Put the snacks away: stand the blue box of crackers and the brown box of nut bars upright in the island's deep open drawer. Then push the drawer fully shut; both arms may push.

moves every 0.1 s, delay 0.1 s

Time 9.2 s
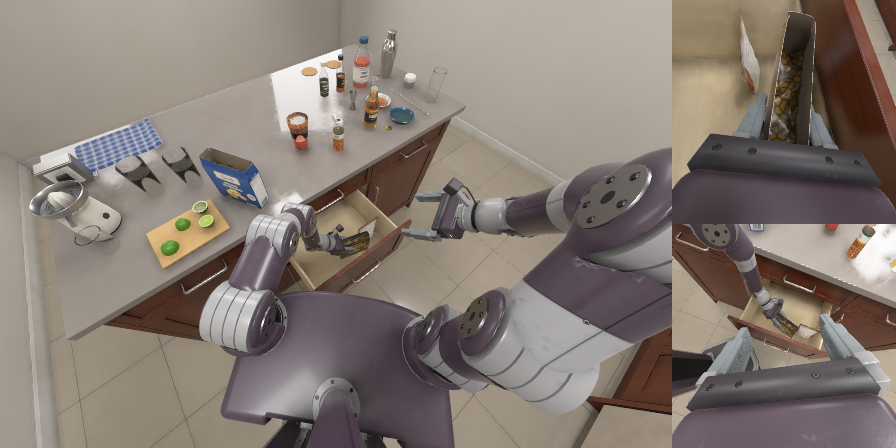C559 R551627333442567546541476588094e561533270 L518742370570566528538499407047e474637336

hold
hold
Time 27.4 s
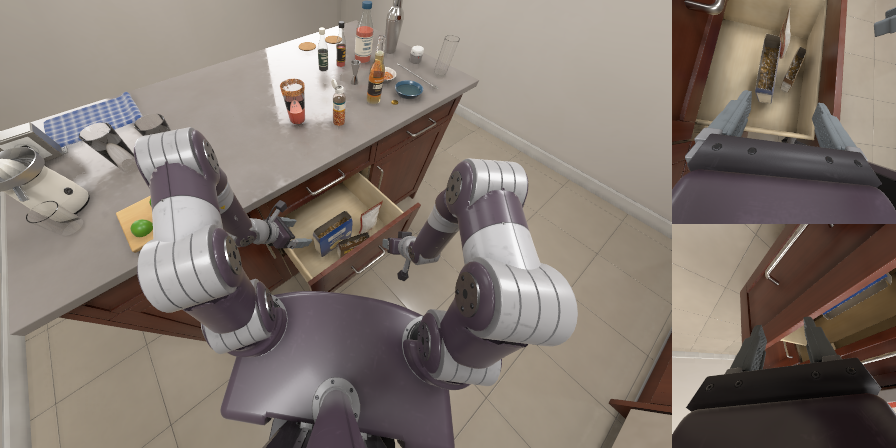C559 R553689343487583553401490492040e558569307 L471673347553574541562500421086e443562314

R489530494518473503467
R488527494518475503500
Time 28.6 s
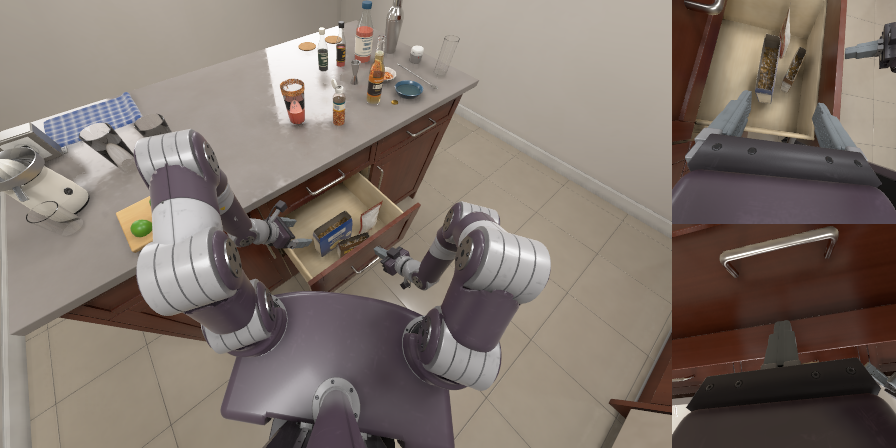C559 R541706344450557565421500439000e572604312 L471673347553574541562499421086e444562313

hold
hold
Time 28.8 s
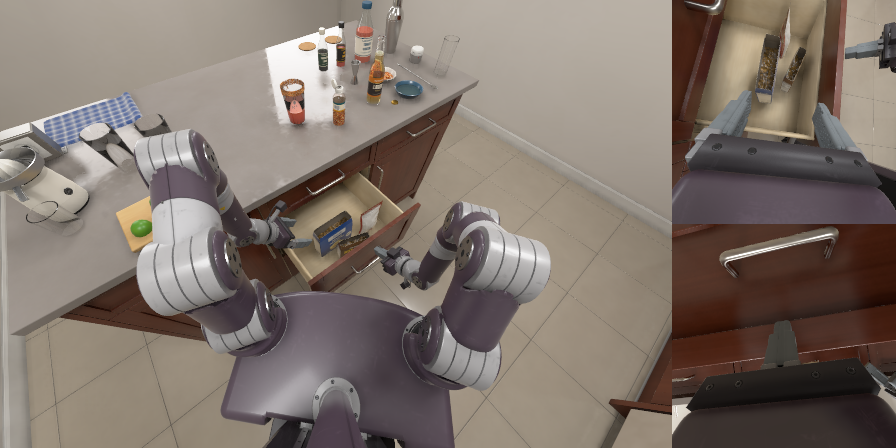C559 R541706344450557565421500439000e572604312 L471673347553574541562499421086e444562313

R501499499
hold
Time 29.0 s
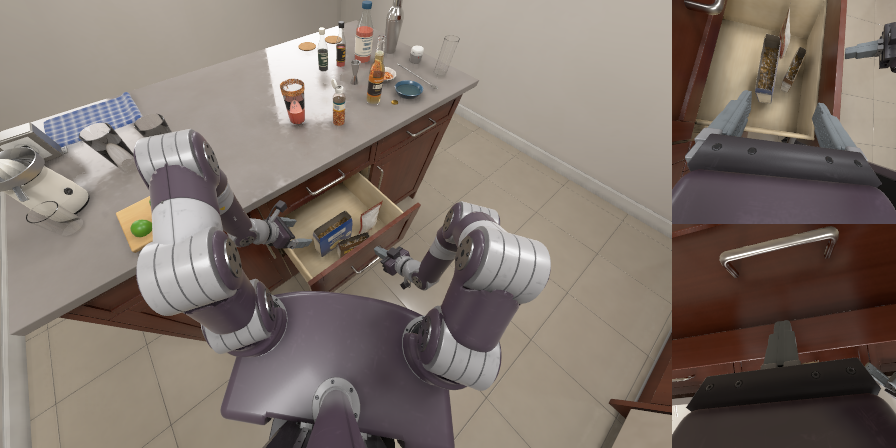C559 R541706344450557565421500439000e572604312 L471673347553574541562499421086e444562313

hold
hold
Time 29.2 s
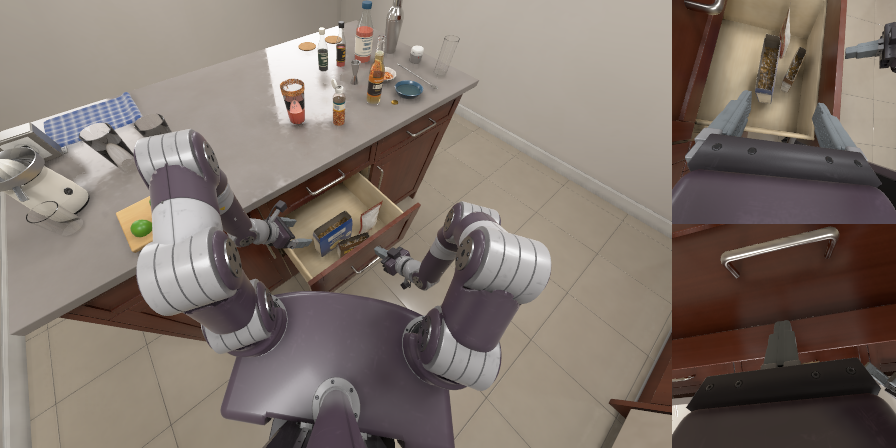C559 R541706344450557565421500439000e572604312 L471673347553574541562499421086e444562313

R496499503
R493499506
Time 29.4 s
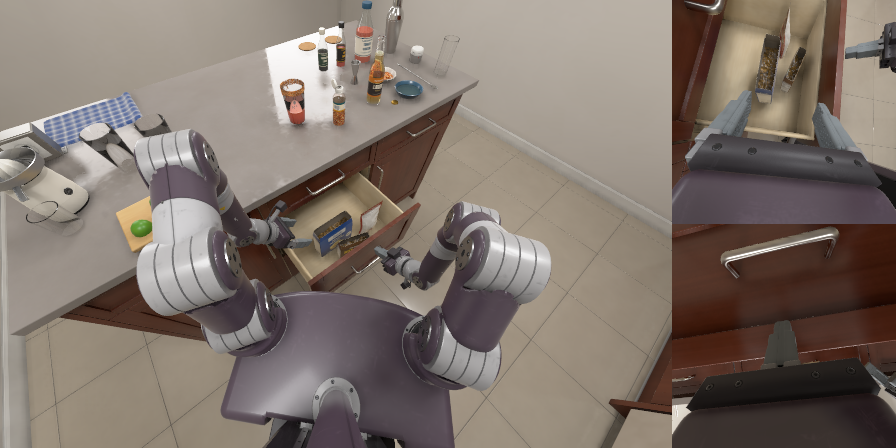C559 R541706344450557565421500439000e572604312 L471673347553574541562499421086e444562313

R493499507
R495499506
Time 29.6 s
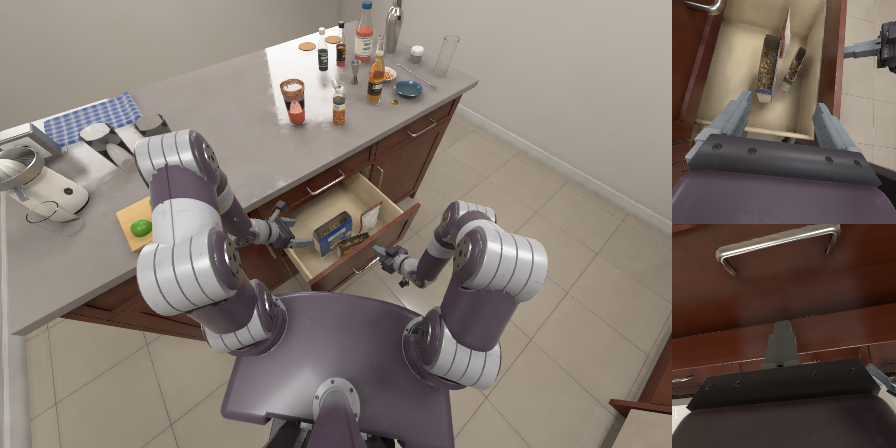C559 R539706346450557565421500439000e570604313 L471673347553574541562499421086e444562313

R496499505500499501500
R496499505
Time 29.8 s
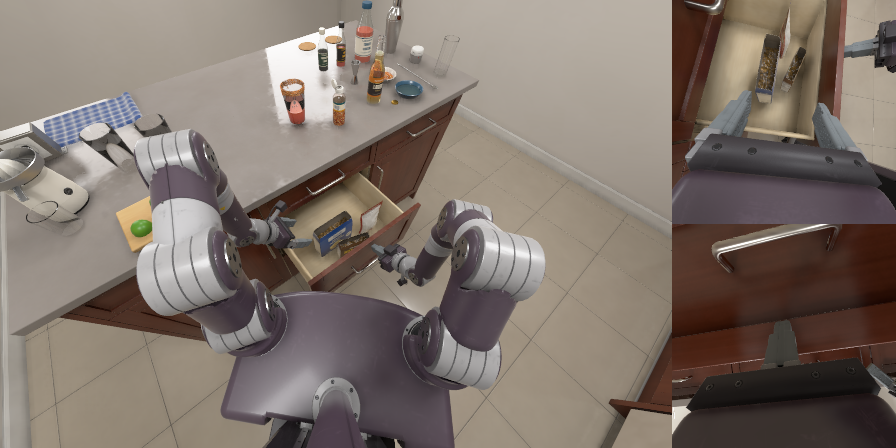C559 R539706347450557565421500439000e569604313 L471673347553574541562499421086e444562313

R496499505500500500500
R495499505
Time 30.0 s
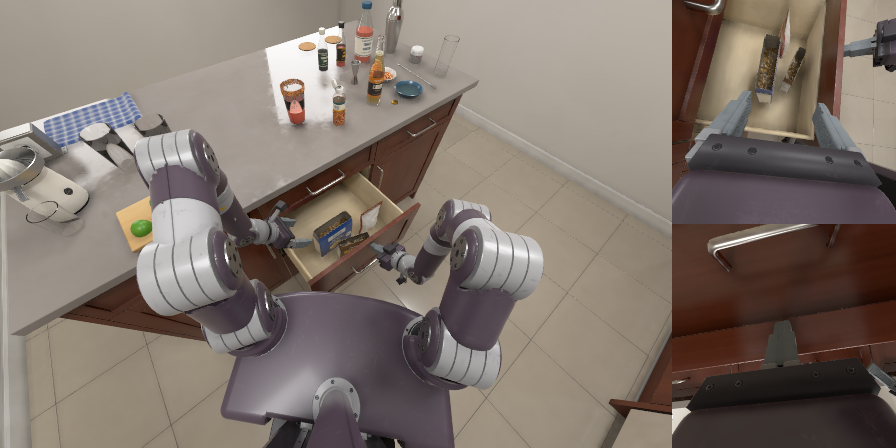C559 R538706349449557564421499438000e568604314 L471673347553574541562500421086e444562313

R495499506
R494499507
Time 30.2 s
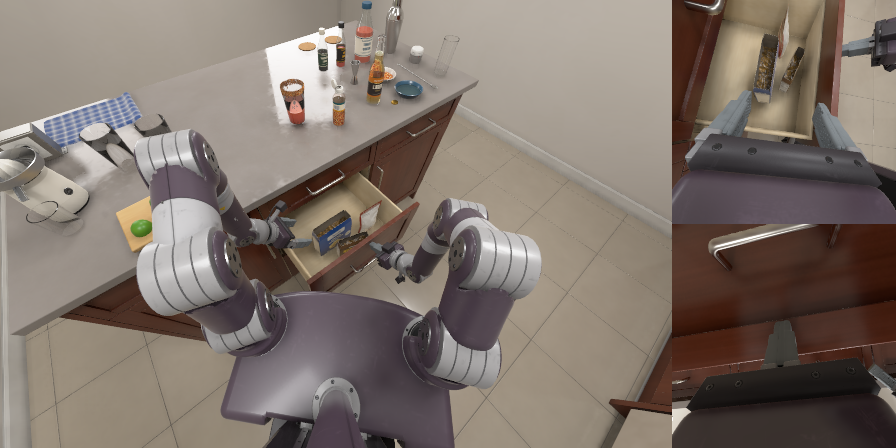C559 R537706350450558564421500438000e567604315 L471673347553574541562500421086e444562313

R493499508
R490499511
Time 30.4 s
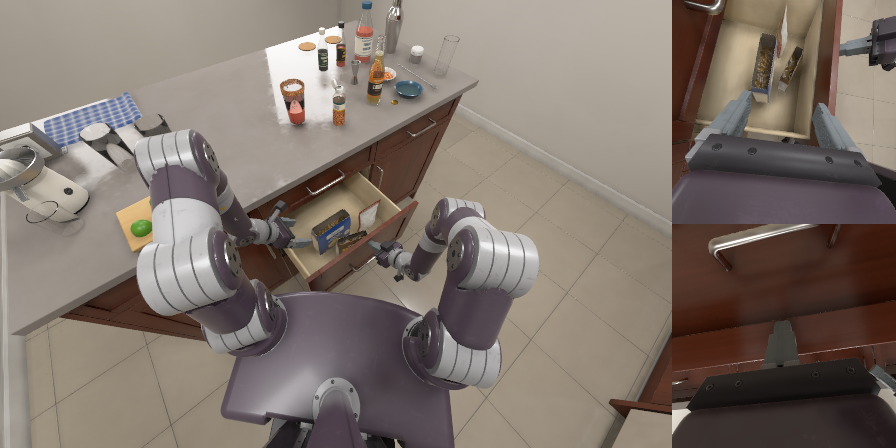C559 R536706351450558564421500438000e566604315 L471673347553574541562500421086e444562313

R487499515
R483499520
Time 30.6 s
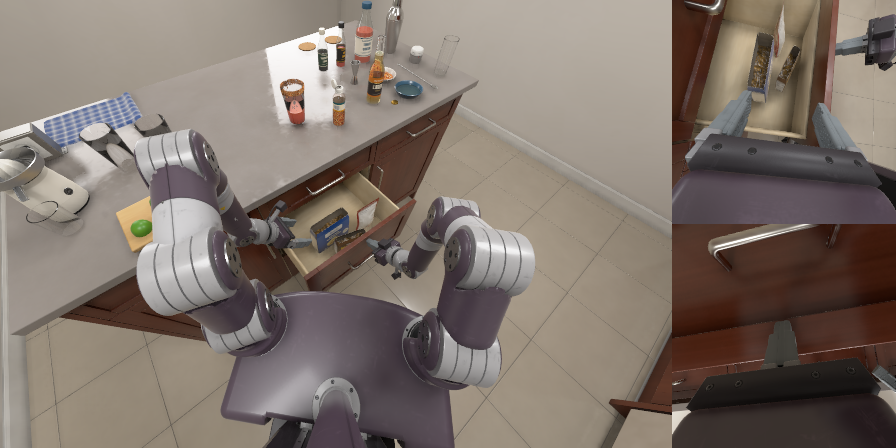C559 R533706354450558564421500438000e563604316 L471673347553574541562500421086e443562313

R479498525
R476498529
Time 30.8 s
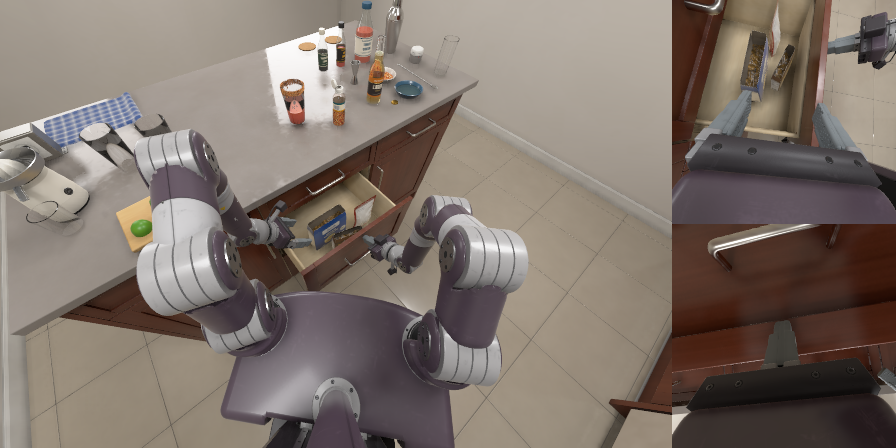C559 R530706359450558564421500438000e560604317 L471673347553574541562500421086e444562313

R473498533
R471498536
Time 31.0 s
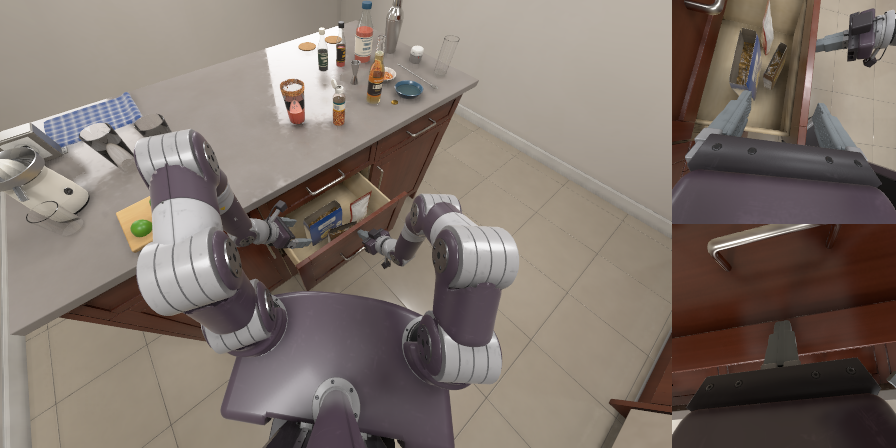C559 R525706365450558564421500438000e555604319 L471673347553574541562500421086e444562313

R469498538
R469498538
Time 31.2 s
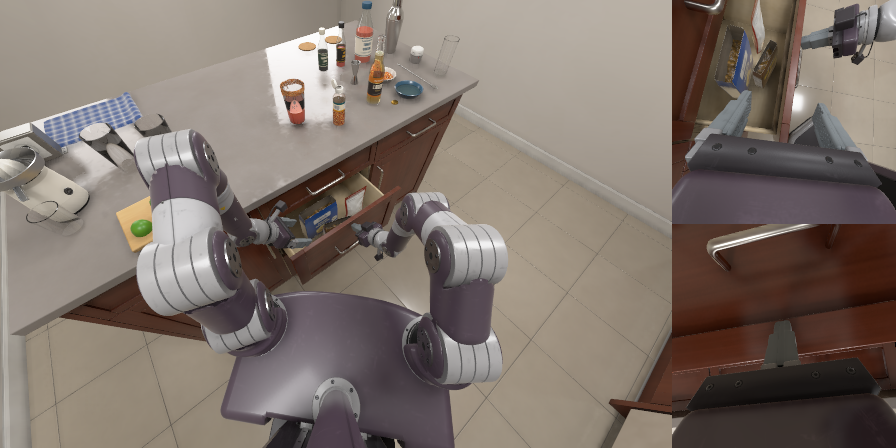C559 R519706373450558564421500438000e550605321 L471673347553574541562500421086e444562313

R470497537
R471497536
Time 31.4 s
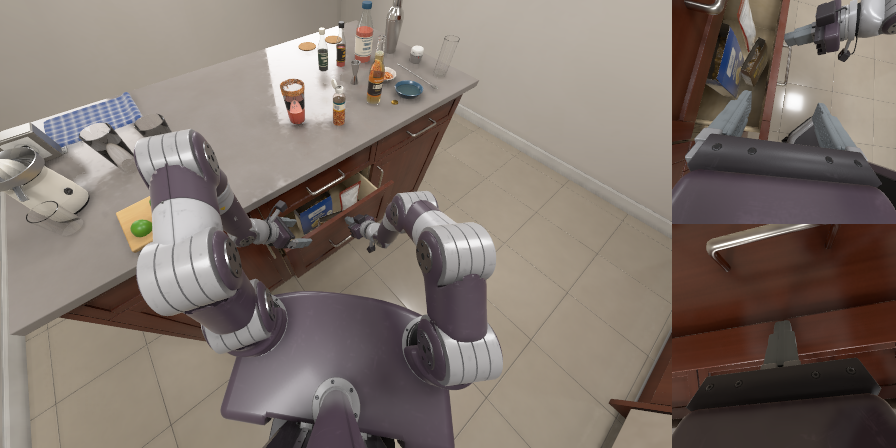C559 R512706381450558564421500438000e545606322 L471673347553574541562500421086e444562313

R470497537
R471497536
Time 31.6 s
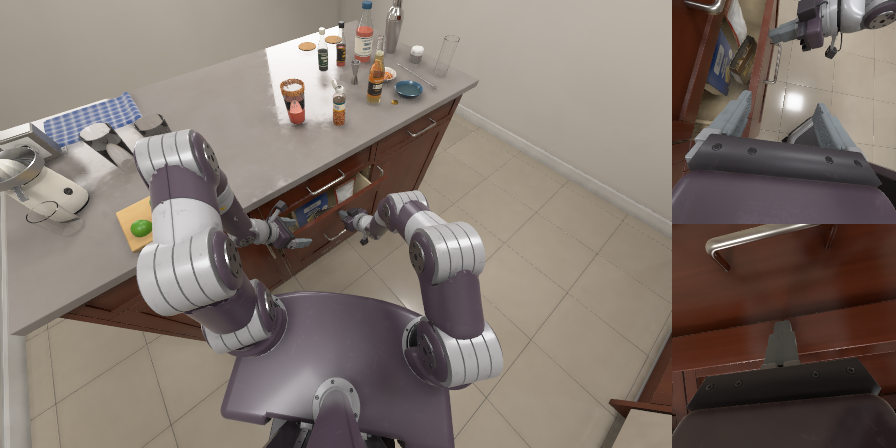C559 R506706389449558564421500438000e541609324 L471673347553574541562500421086e444562313

R475497531
R481498523
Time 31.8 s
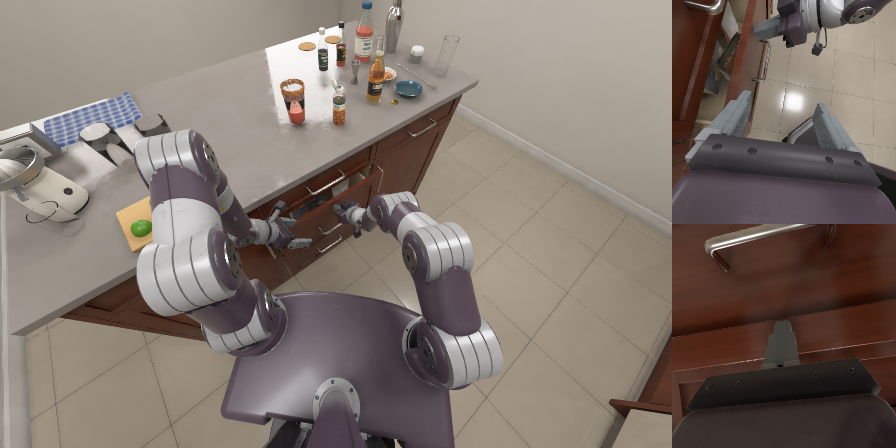C559 R500706397449558564421500438000e537612325 L471673347553574541562500421086e444562313

R487498516
R491498512
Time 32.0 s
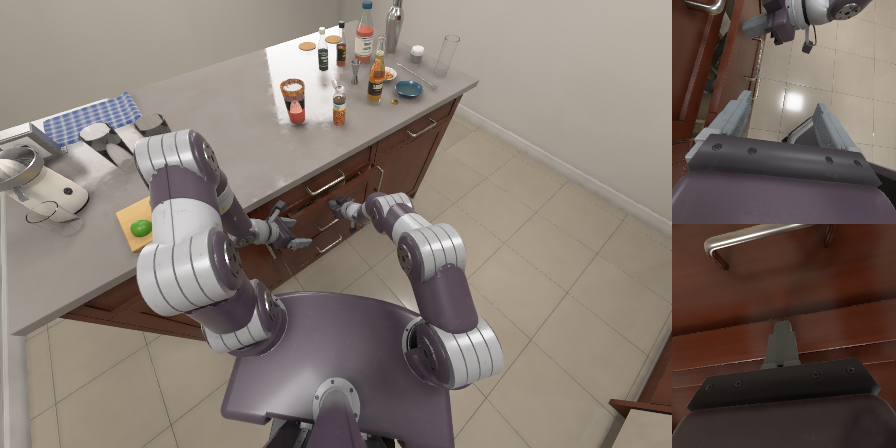C559 R496706401450558564421500438000e535614326 L471673347553574541562499421086e444562312

R494498509
R496498506
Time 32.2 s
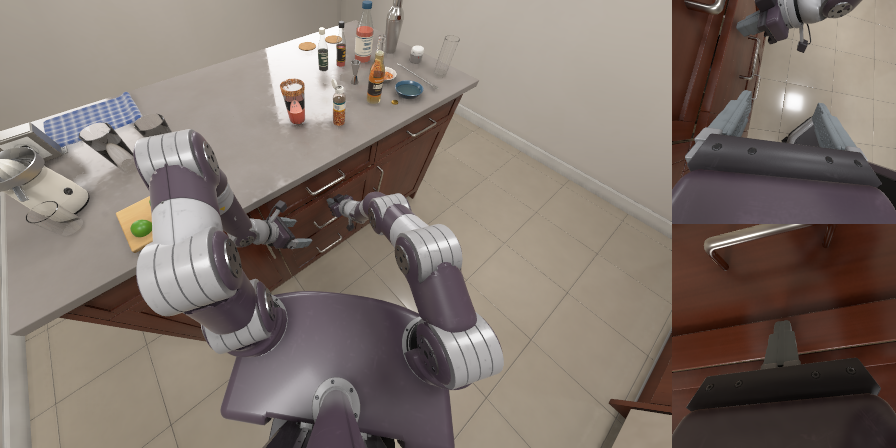C559 R494706404450558564421500438000e534616327 L471673347553574541562500421086e444562313

R498499502
hold
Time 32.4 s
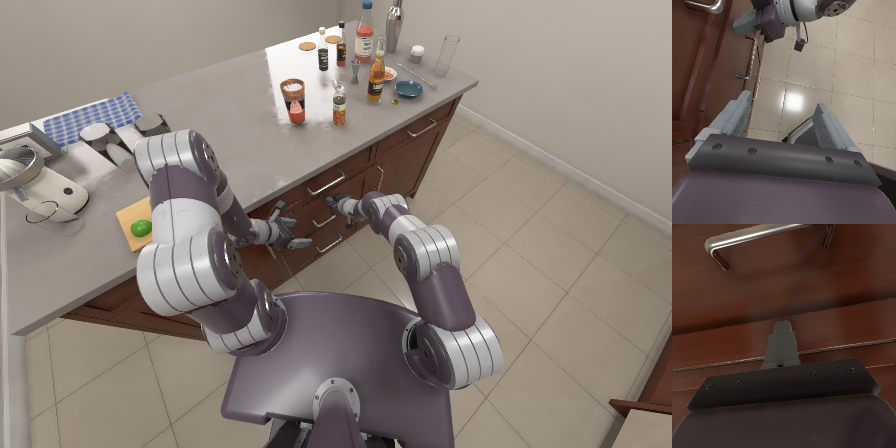C559 R494706405450558564421500438000e533617327 L471673347553574541562499421086e444562312

hold
hold
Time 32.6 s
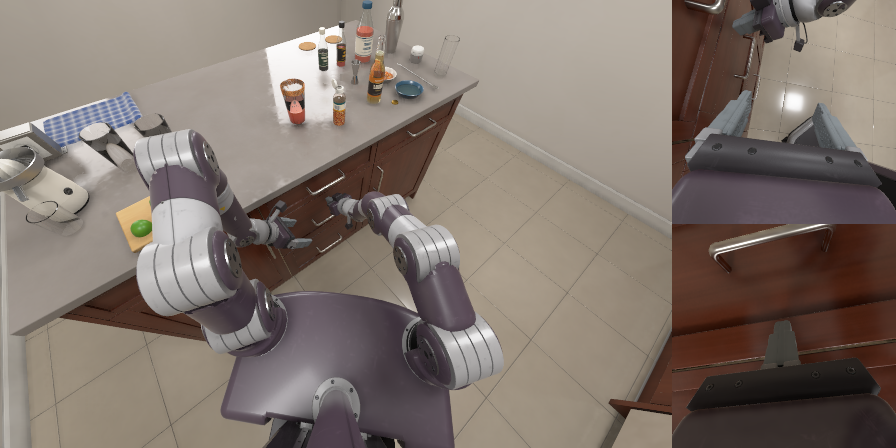C559 R493706405450558564421500438000e533617327 L471673347553574541562499421086e444562312

hold
R500499500
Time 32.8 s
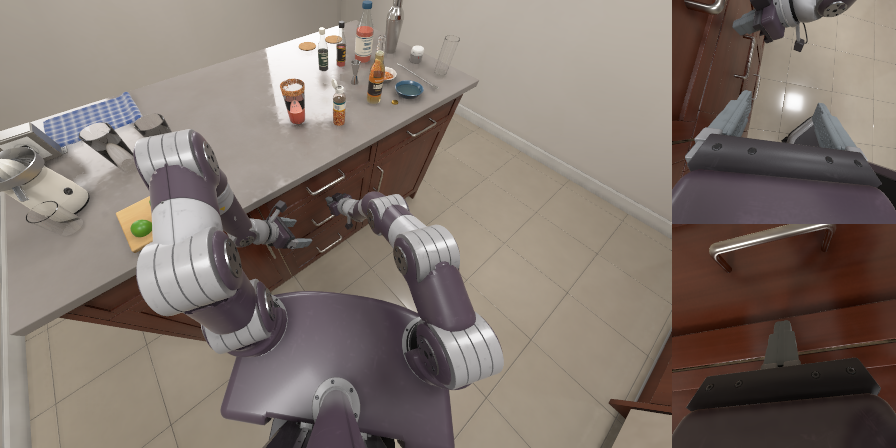C559 R493706405450558564421500438000e533617327 L471673347553574541562499421086e444562313

R499499502
R498499504
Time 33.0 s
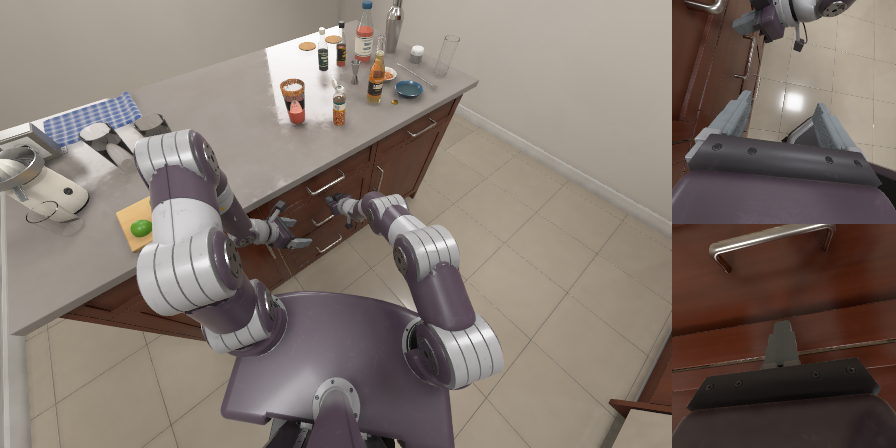C559 R493706405450558564421500438000e533617327 L471673347553574541562499421086e444562312

R497499504
R496498504
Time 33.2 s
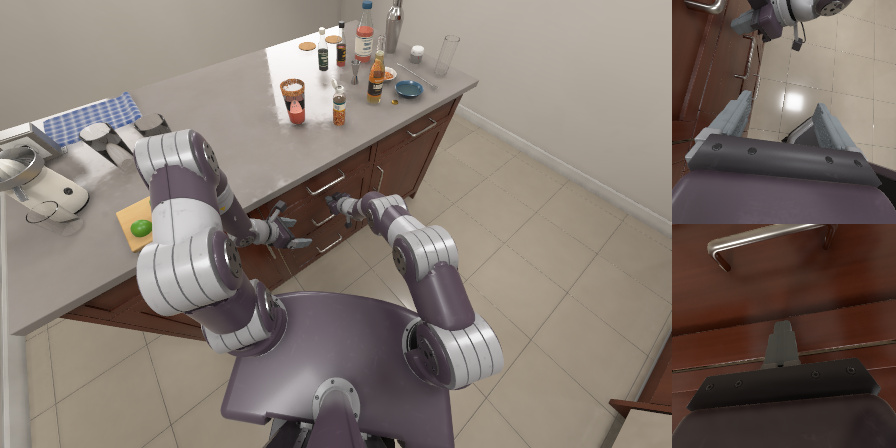C559 R493706406450558564421500438000e533618327 L471673347553574541562499421086e444562312

R497498503
R496499504
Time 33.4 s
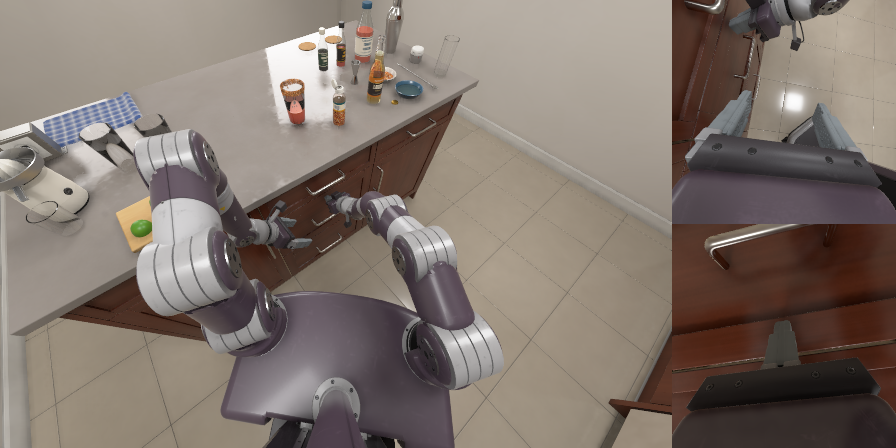C559 R492706407450558564421500438000e532618328 L471673347553574541562500421086e444562313

R495499506
R493499508
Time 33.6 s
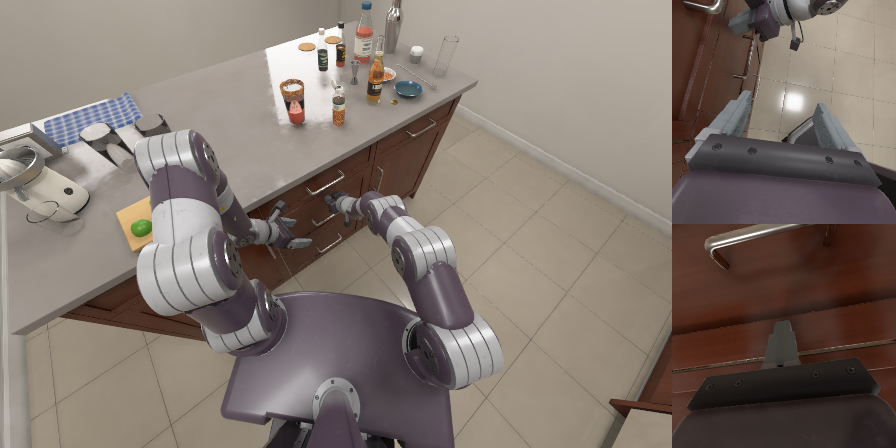C559 R492706408450558564421500438000e532619329 L471673348553574541562500421086e443562314

R500500501500500500500
hold
